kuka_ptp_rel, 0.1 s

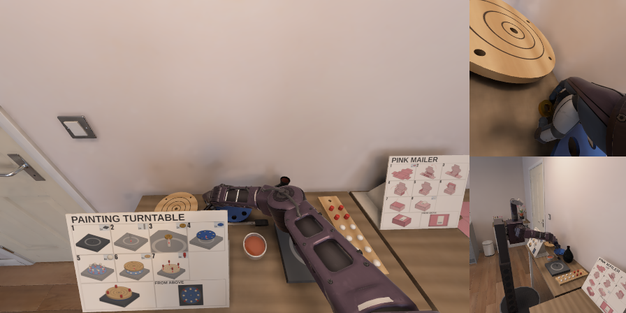R joints 71 1 -114 54 56 -29 48, 577 99 -2, 0 0 -100, 84 55 0, 24, tips 13 14 90, 13 65 91, 5 37 62, -9 34 55, -18 33 50. Torso joints 729. Base. Camera 138 -4 643, 78 -2 -62, -3 -100 0

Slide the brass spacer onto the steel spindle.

PTP_REL {A1 -0.02, A2 -0.05, A3 0.00, A4 -0.05, A5 0.00, A6 -0.01, A7 0.00}
GRIP(22.3)
SET_thumb({thumb_x 0.5, thumb_y 1.9, thumb_z 0.0})
SET_index({index_x 0.5, index_y -3.1, index_z 0.4})
